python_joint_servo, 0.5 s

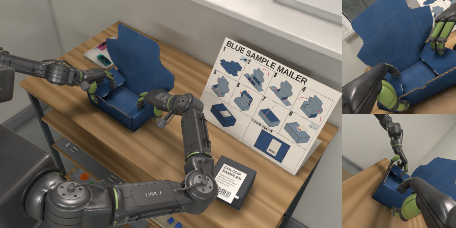R joints 66 40 -68 82 120 -53 -59, 532 -73 65, 6 39 -92, 15 91 40, 43, tips 15 23 124, 24 81 125, 7 81 125, -10 40 66, -21 39 60. L joints 87 47 -97 116 38 -60 80, 527 120 65, 18 -14 -97, -97 11 -20, 70, tips 15 -4 124, 24 -88 126, 7 -89 125, -10 -40 66, -21 -39 60. Torso joints 329. Base. Camera -162 -612 999, 57 37 -73, 54 -84 0
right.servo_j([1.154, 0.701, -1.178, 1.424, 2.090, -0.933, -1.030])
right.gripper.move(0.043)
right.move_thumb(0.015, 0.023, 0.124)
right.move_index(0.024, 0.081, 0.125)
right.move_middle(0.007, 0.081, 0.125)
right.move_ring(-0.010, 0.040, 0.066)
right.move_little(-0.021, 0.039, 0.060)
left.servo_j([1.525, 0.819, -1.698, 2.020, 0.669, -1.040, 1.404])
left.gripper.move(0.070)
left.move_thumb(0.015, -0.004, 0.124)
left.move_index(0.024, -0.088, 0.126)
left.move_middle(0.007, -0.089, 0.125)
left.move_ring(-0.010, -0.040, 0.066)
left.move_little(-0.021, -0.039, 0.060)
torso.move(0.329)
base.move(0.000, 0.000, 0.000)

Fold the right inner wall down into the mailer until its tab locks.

right.servo_j([1.213, 0.688, -1.246, 1.425, 1.995, -0.965, -0.942])
right.gripper.move(0.041)
right.move_thumb(0.015, 0.026, 0.124)
right.move_index(0.023, 0.082, 0.125)
right.move_middle(0.007, 0.082, 0.125)
right.move_ring(-0.010, 0.040, 0.067)
left.servo_j([1.525, 0.817, -1.698, 2.018, 0.672, -1.039, 1.403])
left.gripper.move(0.054)
left.move_thumb(0.015, -0.009, 0.124)
left.move_middle(0.006, -0.088, 0.125)
left.move_ring(-0.010, -0.040, 0.065)
